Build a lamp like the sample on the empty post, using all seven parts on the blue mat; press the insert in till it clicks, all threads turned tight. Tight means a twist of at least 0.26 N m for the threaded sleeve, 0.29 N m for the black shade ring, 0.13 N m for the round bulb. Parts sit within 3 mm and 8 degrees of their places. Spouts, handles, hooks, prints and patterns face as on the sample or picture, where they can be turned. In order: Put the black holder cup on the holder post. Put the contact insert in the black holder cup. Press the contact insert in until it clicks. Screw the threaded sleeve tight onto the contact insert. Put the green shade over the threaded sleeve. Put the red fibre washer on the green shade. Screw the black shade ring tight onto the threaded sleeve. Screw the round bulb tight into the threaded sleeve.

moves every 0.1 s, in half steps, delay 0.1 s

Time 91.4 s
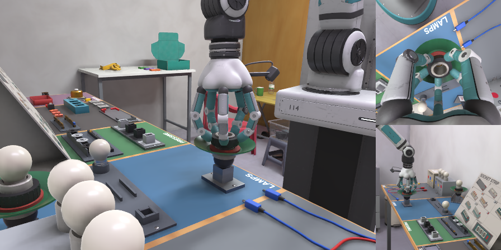C515 R522538394502600490416497446049t500470646i532489646m521528646r481526646l472491646e586411444

R504502499500594500500
R504502499500592500500i473510486m479478485r519477485l525509486
R504502499500592500500
R502502500500590500500
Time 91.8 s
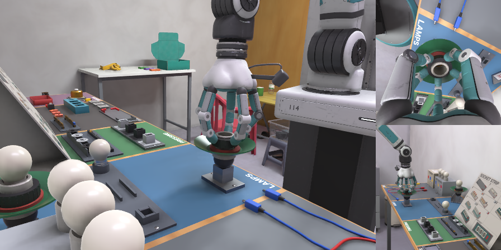C515 R522538394496600491401497511049t500470646i532489646m521528646r481526646l472491646e589411445

R502502498500588500500
R502502498500588500500
R502502498498590500500
R500502498498592500500
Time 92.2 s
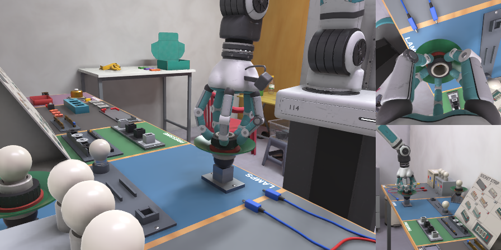C515 R523538393491599496427496569049t500470646i532489646m521529646r481526646l472491646e589411445

R500502498500592498500
R498502498500592498500
R498502498500594500500
R498502498500598500500
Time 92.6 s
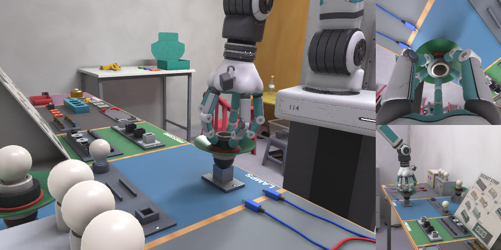C515 R522538392490600502486497599049t500470646i532490646m521529646r481526646l472491646e587411443

R498502498500590500500
R498502500500576500500
R498502500500550500500
R498502502500522500500
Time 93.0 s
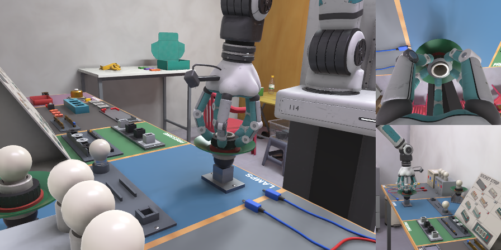C515 R522538392493599507545497589049t500470646i532490646m521529646r481526646l472491646e585412440

hold
R500502502
Rt499517492i476508488m481479487r518479487l523508488
Rt500508497i488504496m491490496r508490496l511504496
Rt500499500i499500500m500500501r500500501l500500501
R500500502i501500500m500501500r500501500l499500500
Rt500499500
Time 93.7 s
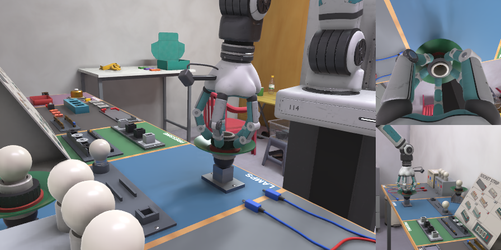C515 R522538392493599508549497587053t500468646i534489646m522530647r479528647l470491646e585412440

Ri500500499m500500499r500500499l500500499
R500500502t500499500i501500500m500501500r499501500l499500500
R500500502500490498500t500493500i505498500m503504500r497504500l494498500
R500498502502474498500t500490500i508498501m504506500r496506500l490496500
R498498502501448496500t500492500r497505500l491497500
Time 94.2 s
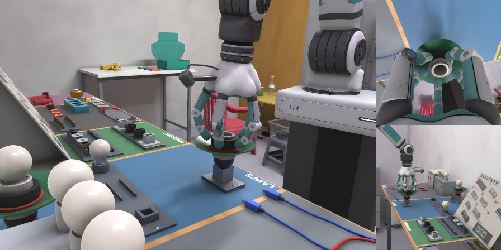C515 R522538392494600507537495593065t500461646i539487646m525534646r476532646l464488646e585412440

R500498502503424493500t500497500i503499500m501502500r499502500l495498500
R501498504505408493500i499500500m499499500
R501498504505400493500m498498500
R499498504503398491500m499498500
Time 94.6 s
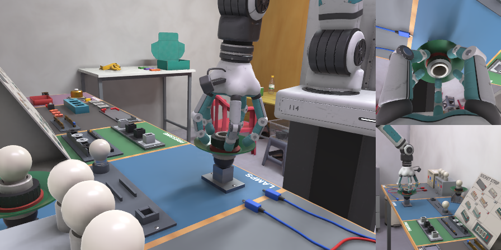C515 R522538392494600507478492597067t500459646i540487646m525535646r476533646l461487646e585412441

R498500502503398491500
R498500502503398493500
R500498502503398493500
R501498504503398493500
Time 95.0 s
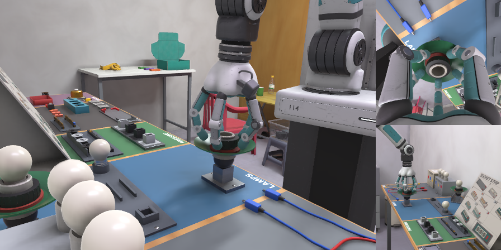C515 R522538392495600505417493556066t500459646i539487646m524534646r476533646l461487646e585412441

R501498504503398493500
R500498502503398493500
R498498502503398495500
R499500504501396496500
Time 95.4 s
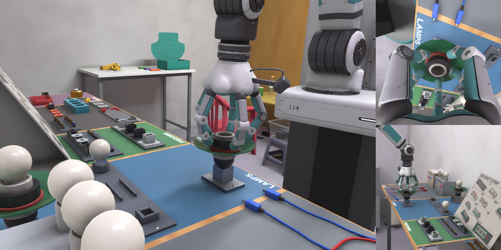C515 R522538392496600504401497484066t500459646i539487646m525534646r476533646l461487646e585412441

R501500504501396494500
R500498502501398496500
R500498502501398496500
R501498504501398496500
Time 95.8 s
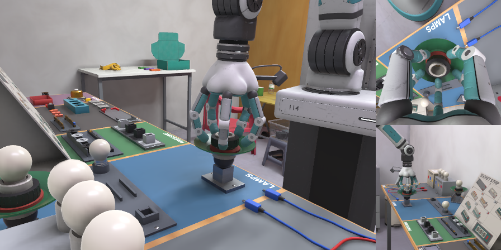C515 R522538393497600503440501420066t500459646i539487646m525534646r476533646l461487646e585412441

R499500504501398496500
R498500502501398496500
R498498502500396498500
R500498502500396498500
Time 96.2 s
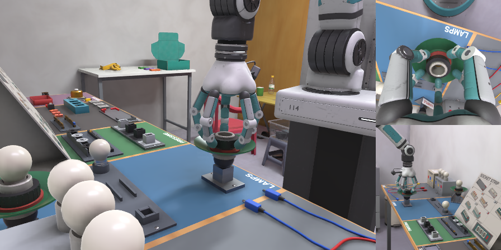C515 R522538393498600502511502401066t500459646i539487646m525534646r476533646l461487646e585412442

R501498504500398498500
R500500502499400496500
R500498502500404498500
R500498502498424498500
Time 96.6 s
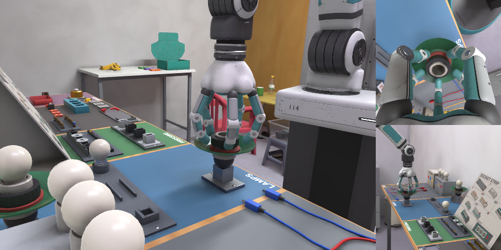C515 R522538393500600501575501434066t500459646i539487646m525534646r476533646l461487646e585412442

R501498504498450498500
R501500504500474500500
R500500502500490500500
hold
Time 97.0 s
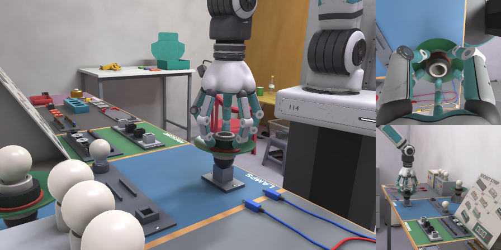C515 R522538393500600500589500455066t500459646i539487646m525534646r476533646l461487646e584412442

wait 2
R500500502t500503500i497501500m498497500r502497500l503501500
Rt500504500i496501500r503496500l504501500
R500500502i496501500m497497500
R500500502t500504500i496501500m497497500r503496500l504501500
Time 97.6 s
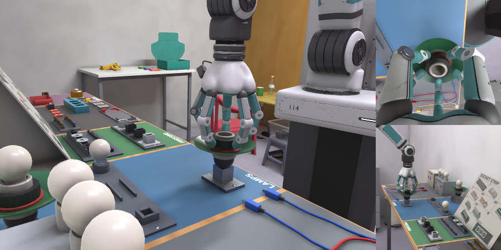C515 R522538393500600500589500454060t500462646i537488646m523531646r478530646l463488646e584412442

R500500502500504500500t500504500i496502500m497497500r503496500l504501500
R500500502500524500500i496502500m498496500r503496500l504502500
R500500502500550500500t500504500i496502500m498496500r501499500l504502500
R500500502500576500500t500499500i496501500m498496500r499500500l504501500
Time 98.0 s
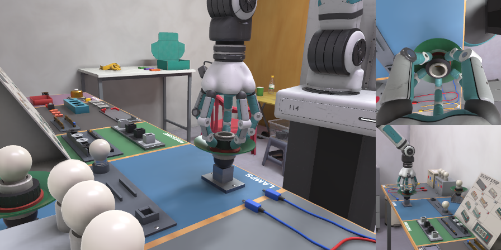C515 R522539393500600500583500444053t500466646i533490646m520528646r480528647l467489646e584412442

R501500504500594500500t500502499i497501499m498497499r502496498l503501499
R500500502500604500500t500510496i486505494m491488494r510485493l514504494
R500500502500606500500t500518492i475508487m485479487r516477487l525508487
R500500502500604500500t500521490i471509484m483476484r518474484l529509484
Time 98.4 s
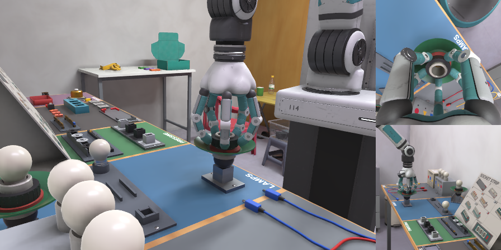C515 R522539393500600500527500404049t500467646i531490646m519526646r481527646l468490646e584412441

R500500502500604500500t500520491i472509485m483477486r517475485
R500498502500606500500l528509485
R501498504500606500500m483478486
R501498504500604500500
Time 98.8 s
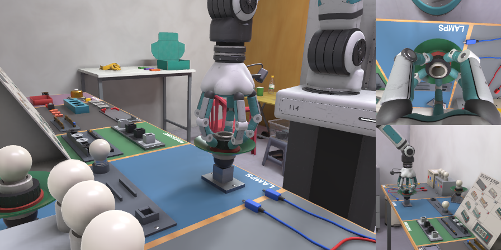C515 R522539393500600500452500412048t500468645i530490646m519525645r482527646l469490646e584412441

R501500504500604500500
R500500502500604500500
R500500502500606500500
R500500502500606500500
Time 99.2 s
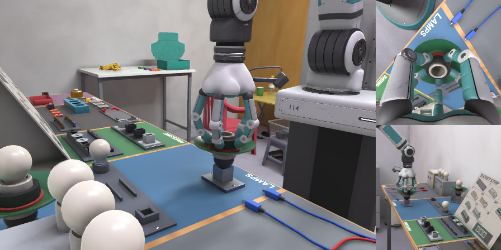C515 R522539393500600500405500470048t500468645i530490646m519525645r482527646l469490646e584412441

R501500504500604500500
R501500504500604500500
R501500504500606500500
R500500502500606500500
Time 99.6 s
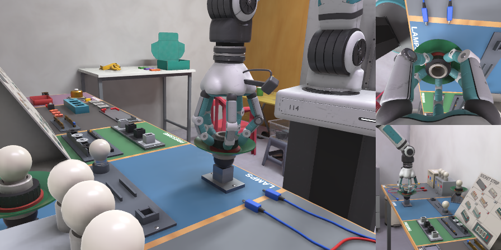C515 R522539393500600500411500545048t500468645i530490646m519525645r482527646l469490646e584412441

R500500502500604500500
R501500504500604500500
R501500504500606500500
R500500502500606500500
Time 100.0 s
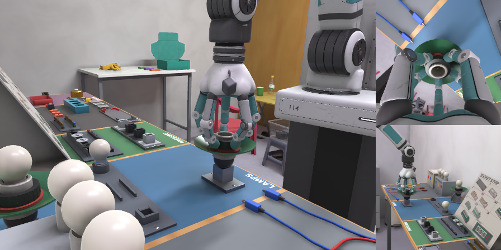C515 R522539393500600500468500595048t500468645i530490646m519525645r482526646l469490646e584412441

R500500502500604500500
R500500502500602500500i473510486r516474485l527510486
R500500502500590500500
R500500502500574500500
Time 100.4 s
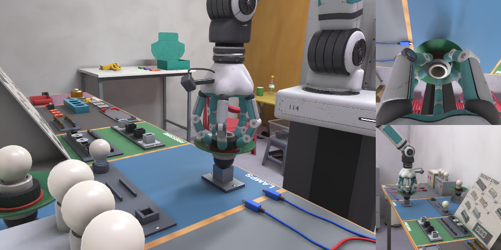C515 R522539393500600500542500591048t500468645i530490646m519525645r482526646l469490646e584412441

R500500502500544500500
R500500502500516500500
hold
R500500502500500500500
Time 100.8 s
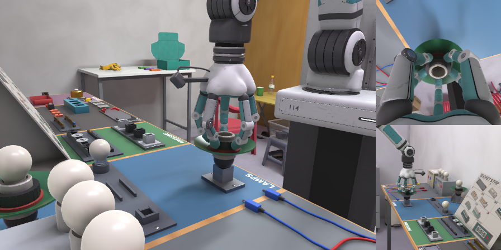C515 R522539393500600500565500576048t500468645i530490646m519525645r482526646l469490646e584412441

Rt500516493i478508489m486482490r513479488l522508489
R500498502t500506498i491503497m495493497r505491497l509503497
Rt500499500i500500501m500500501r500500501l500500501
R500496502i501500500m500501500r500501500l499500500
hold
R500496502t500500499i500500499m500500499r500500499l500500499
R500496502500496500500t500498499i502499499m501501499r499501499l498499499
